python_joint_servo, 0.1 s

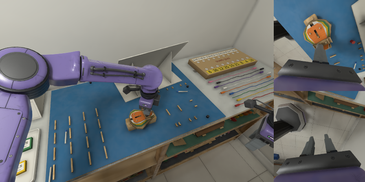R joints 145 103 46 128 40 131 -67, 359 -400 146, 0 0 -100, 74 -67 0, 35. L joints 118 7 58 87 -36 -78 -18, 489 -19 114, 0 -1 -100, 97 -26 0, 0. Torso joints 725. Base. Camera 130 5 622, 69 4 -72, 6 -100 0
right.servo_j([2.532, 1.798, 0.796, 2.238, 0.690, 2.295, -1.163])
right.gripper.move(0.035)
left.servo_j([2.056, 0.120, 1.007, 1.518, -0.629, -1.360, -0.312])
left.gripper.move(0.000)
torso.move(0.725)
base.move(0.000, 0.000, 0.000)

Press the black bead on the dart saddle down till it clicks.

left.servo_j([2.035, 0.111, 0.993, 1.515, -0.652, -1.332, -0.318])
